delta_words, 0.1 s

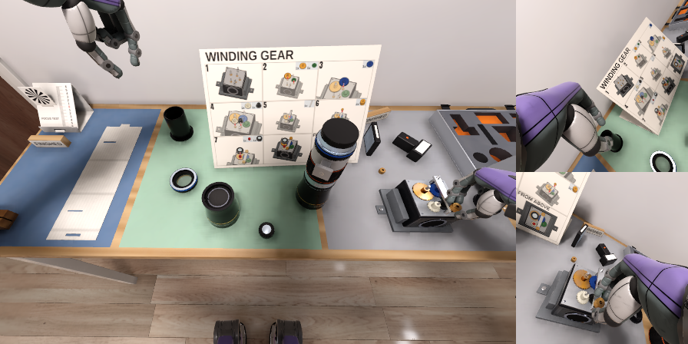R 410 407 181, 1 100 -1, 24 1 97, 18, tips 14 30 124, 24 62 125, 7 63 125, -10 40 62. L -220 201 343, 0 100 0, -50 0 -87, 11, tips 15 -28 124, 15 -65 126, 6 -44 74, -10 -40 66. Base. Head 0 57. Camera 524, 0 84 54, 100 0 0

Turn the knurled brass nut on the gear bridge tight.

R right 1 up 1 ccw 17 tipleft 1 open 1t501500500i500501500m500500500r500500504 L right 0 open 1t500501500i500500500m500500500r500500500 B500500500 E500500
